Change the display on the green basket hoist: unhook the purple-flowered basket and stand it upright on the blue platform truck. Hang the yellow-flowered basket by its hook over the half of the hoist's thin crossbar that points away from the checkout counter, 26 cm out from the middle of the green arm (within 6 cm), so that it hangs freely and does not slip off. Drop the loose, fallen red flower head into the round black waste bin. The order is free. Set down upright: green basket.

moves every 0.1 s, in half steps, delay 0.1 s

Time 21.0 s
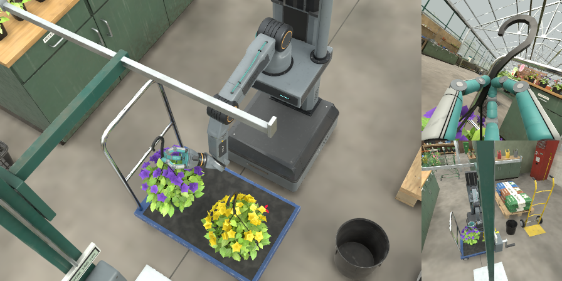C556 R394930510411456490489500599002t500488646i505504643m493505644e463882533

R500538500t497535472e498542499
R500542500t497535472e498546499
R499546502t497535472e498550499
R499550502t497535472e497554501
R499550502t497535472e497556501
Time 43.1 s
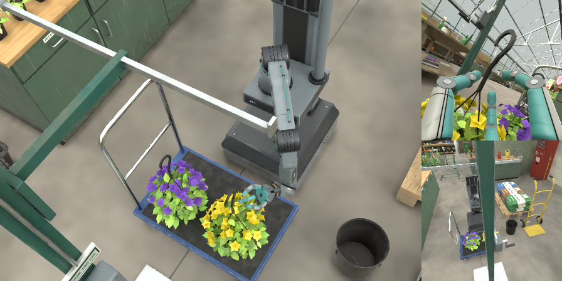C556 R477966471422456455450500586043t500471647i526515646m475515646e525916514

R445498468t500504499i495497499m505497499
R441496466500498500500t500513495i484491493m516491493
R447496469t500500501i500500501m500500501
R457496475t500508497i491495496m509495496
R474498485t500492504i510506505m490506505
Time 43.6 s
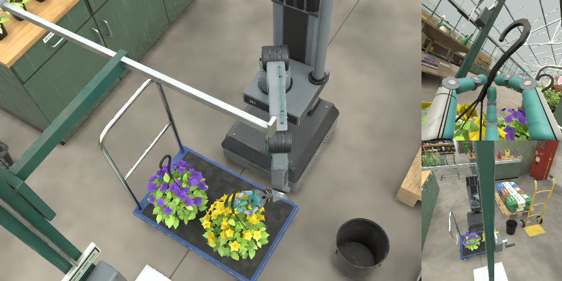C556 R466966464422456455449500586018t500481644i514508642m487508642e516918514

Rm490505505
Rm486506506
Rm493503502
Rm499500500
hold
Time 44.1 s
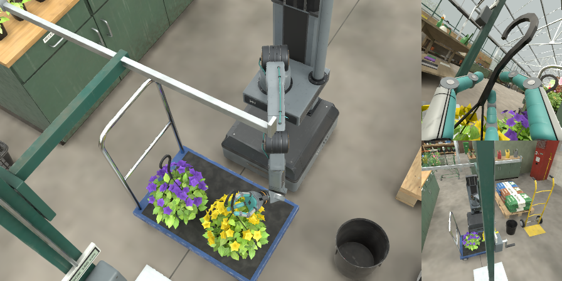C556 R465966463423456454449500586036t500474647i522513647m477513647e514918514

hold
Rt500506500i496498500m505497500
hold
Rt500506500i496497500m505497500
Rt500506500i496497500m505497500
Rt500506500i496497500m505497500
Rt500506500i495498500m505497500
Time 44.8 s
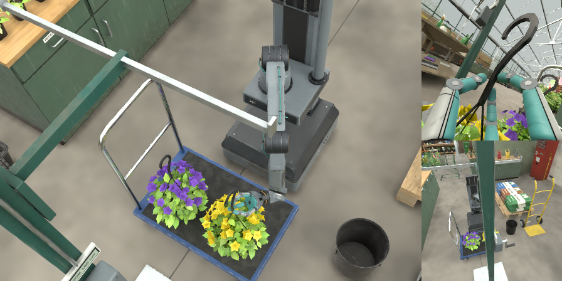C556 R465966463423456454449500586021t500483647i517510647m484509647e514918514

Rt500506500i495498500m505497500
Rt500506500i495498500m506497500
Rt500506500i495497500m501499499
Rt500506497i493495496m508495495
Rt500517489i479487485m523486484
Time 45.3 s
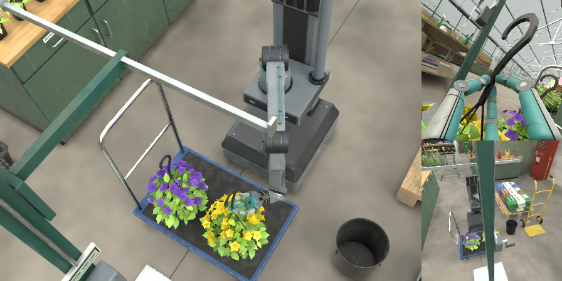C556 R465966463423456454449500586011t500489648i513508647m487508647e515918514

Rt500527480i468480471m534479470
Rt500530477i468479470m536478466
Rt500531477i476480477m531478469
Ri477481479m530478470
Rt500530478i478480479m529477470
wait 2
R499496502
R501492503t500530477i479479479m528476469e500494500
R501482503e500486500
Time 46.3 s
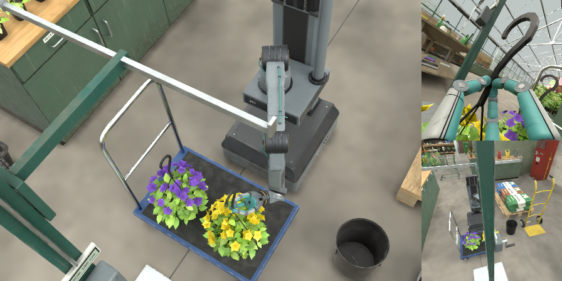C556 R464966463423456454449500586002t500490646i504506642m493507645e514918514

R501470503i480479481m528476470e503476499
R500456500e500462500
R498444499i482480482e500452500
R497432498e498438499
R498424499t499531476i483480483m528476470e498430499
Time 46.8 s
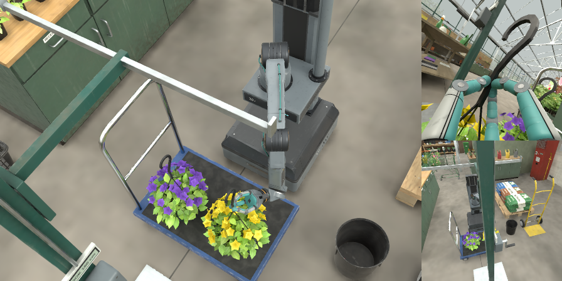C556 R465960463423456454449500586001t500489646i503506642m493505645e514910514

R498418499e498422496
R499422502t499532476i484479484e499428497
R499428502497500501500e498432499
R499434502e498440499
R497438501t499532476i485479485e498444499
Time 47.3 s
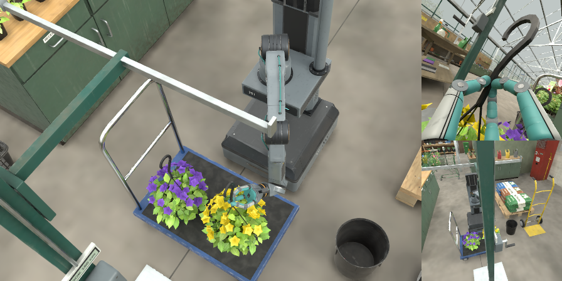C556 R465945463423456454449500586001t500489646i503505642m493505645e514896514

R497446501498500499500e498450499
R497448501t499532475i486479485m527475470e500452500
R499444502e500448500
R499438502t499532475i487479486e500442500
R499434502e500438500
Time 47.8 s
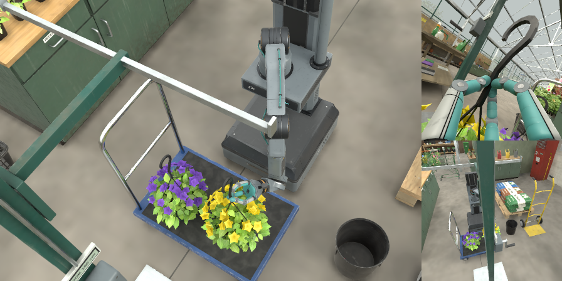C556 R464934463423456454449500586001t500489646i503505642m493505645e514885514

R499434502t499533475i489479487e498438499
R499438502e498440499
R499444502t499533475i489479488e498448499
R497450501t499533474i490479488e500454500
R497448501t499533475i490479489m526475471e500452500
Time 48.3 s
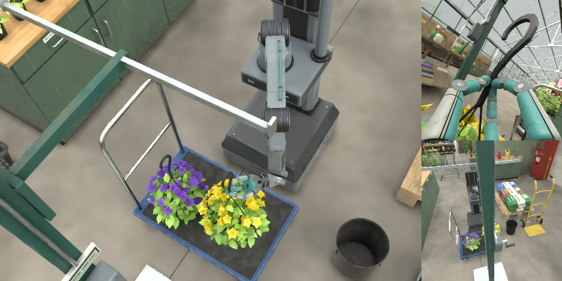C556 R465923463423456454449500586001t500489646i504505642m493505645e514874514

R499446502t499533474i491479489e500450500
R499442502t499533474e500446500
R499438502t499533474i492478490m526474471e500442500
R499434502t499533474e498438499
R499438502t498533474i493478490e498442499
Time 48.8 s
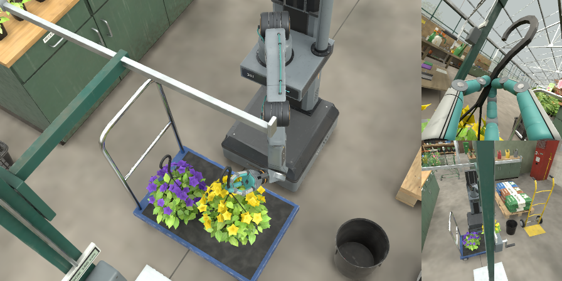C556 R465913463423456454449500586002t500489646i504505642m493505645e514863514

R499442502t498534473m525474471e498446499
R499448502t498534473i494479490e500452500
R497444501t498534473i494479491e500448500
R499440502t498534473e498444499
R499442502t498534473e498446499
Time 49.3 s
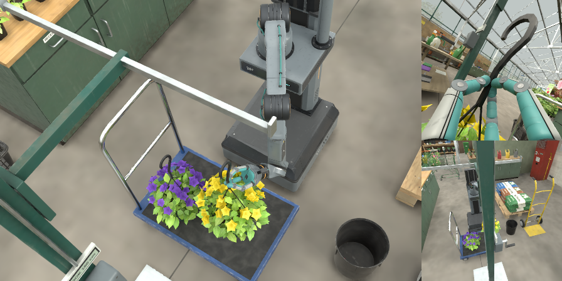C556 R465902463423456454449500586001t500489646i504505642m493505645e514853514

R499446502t498534473e500448500
R499446502t498534473m525473471e500450500
R497446501t498534473i495480492e500450500
R499450502t498534473e499454502
R498460503t498535472e499464502
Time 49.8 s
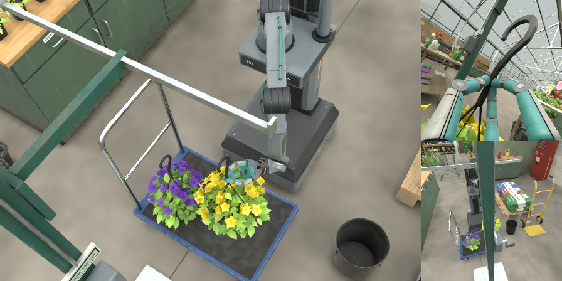C556 R465892463423456454449500586002t500489646i504505642m493504645e514843514

R498470503t498535472
Rt498535472
R497486501t498535472
Rt498535472i496480492
Rt498535472
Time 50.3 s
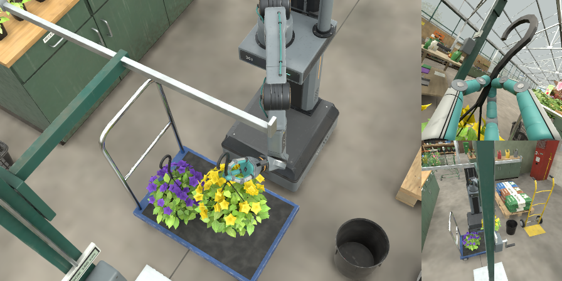C556 R464888463423456454449500586002t500489646i504505642m493504645e514840514

Rt498535472
R499492502t498535472i496480493
Rt498535472
R500488500t498535472
R501482498t498535472
